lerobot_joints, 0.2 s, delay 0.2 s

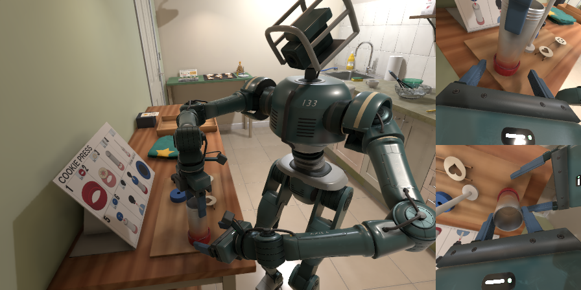R joints 89 8 -81 66 -94 97 -117, 536 -12 132, 0 1 -100, 10 99 1, 55. L joints 61 39 -76 83 -50 42 -73, 527 34 51, 11 -90 -42, -99 -12 0, 90. Torso joints 429. Base. Camera 817 449 582, -56 -70 -44, -76 65 -5
{"right_j1.pos": 89.2, "right_j2.pos": 8.2, "right_j3.pos": -81.2, "right_j4.pos": 66.1, "right_j5.pos": -94.2, "right_j6.pos": 97.2, "right_j7.pos": -116.6, "right_grip.pos": 50, "left_j1.pos": 61.0, "left_j2.pos": 39.0, "left_j3.pos": -76.1, "left_j4.pos": 83.0, "left_j5.pos": -50.3, "left_j6.pos": 42.0, "left_j7.pos": -73.2, "left_grip.pos": 82, "t1.pos": 428.7, "forward.pos": 0.0, "left.pos": 0.0, "turn_left.pos": 0.0}

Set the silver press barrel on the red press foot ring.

{"right_j1.pos": 89.1, "right_j2.pos": 8.3, "right_j3.pos": -81.2, "right_j4.pos": 66.2, "right_j5.pos": -94.2, "right_j6.pos": 97.2, "right_j7.pos": -116.5, "right_grip.pos": 41, "left_j1.pos": 60.7, "left_j2.pos": 36.2, "left_j3.pos": -76.6, "left_j4.pos": 80.8, "left_j5.pos": -51.0, "left_j6.pos": 41.2, "left_j7.pos": -73.3, "left_grip.pos": 82, "t1.pos": 428.7, "forward.pos": -0.2, "left.pos": 0.0, "turn_left.pos": 0.0}
